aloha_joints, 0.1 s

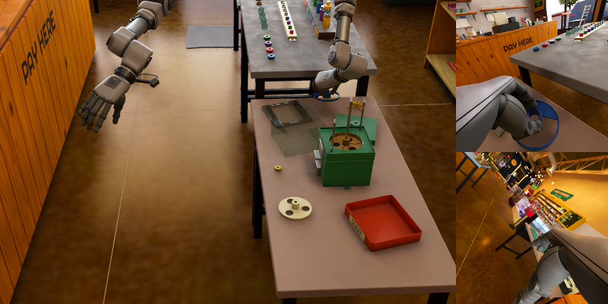R joints 25 6 67 156 37 -161, 684 -275 284, 31 -29 -90, 92 -15 37, 96, tips 15 -12 123, 26 105 124, 5 106 125, -16 106 122, -40 102 103. L joints -31 20 87 53 -87 -104, 8 323 86, -40 7 -91, 18 98 -1, 24, tips 15 -28 124, 22 -66 125, 5 -68 125, -12 -43 55, -28 -40 51. Torso joints 672. Base. Camera 1967 384 1179, -79 -18 -58, -22 98 -1
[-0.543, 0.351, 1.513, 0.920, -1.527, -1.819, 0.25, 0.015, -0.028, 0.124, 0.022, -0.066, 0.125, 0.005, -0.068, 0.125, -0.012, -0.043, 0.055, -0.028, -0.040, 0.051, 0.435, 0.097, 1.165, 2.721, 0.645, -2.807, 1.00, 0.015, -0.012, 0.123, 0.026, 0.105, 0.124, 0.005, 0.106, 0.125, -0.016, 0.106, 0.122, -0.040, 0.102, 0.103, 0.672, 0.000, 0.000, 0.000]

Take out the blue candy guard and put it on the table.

[-0.440, 0.272, 1.291, 0.799, -1.480, -1.966, 0.09, 0.017, -0.044, 0.120, 0.021, -0.059, 0.123, 0.005, -0.060, 0.122, -0.012, -0.043, 0.055, -0.027, -0.039, 0.051, 0.435, 0.096, 1.164, 2.721, 0.644, -2.806, 1.00, 0.015, -0.012, 0.123, 0.026, 0.105, 0.124, 0.005, 0.106, 0.125, -0.016, 0.106, 0.122, -0.040, 0.102, 0.103, 0.672, 0.000, 0.000, 0.000]
